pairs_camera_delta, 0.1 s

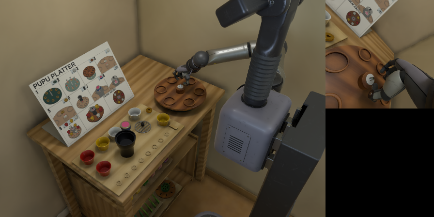R 88 -125 1418, 0 72 69, -69 -50 53, 21, tips 14 16 91, 14 63 91, 5 37 62, -9 34 55. Base. Camera 975, 0 -73 -68

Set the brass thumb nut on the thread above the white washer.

position x=+1 y=-8 z=-8 rotation rx=-0.1 ry=+0.0 rz=-0.1 grip=+1 thumb thumb_x=+0 thumb_y=+0 thumb_z=+0 index index_x=+0 index_y=+0 index_z=+0 middle middle_x=+0 middle_y=+0 middle_z=+0 ring ring_x=+0 ring_y=+0 ring_z=+0 | base forward=+0 left=+0 turn_left=+0.0
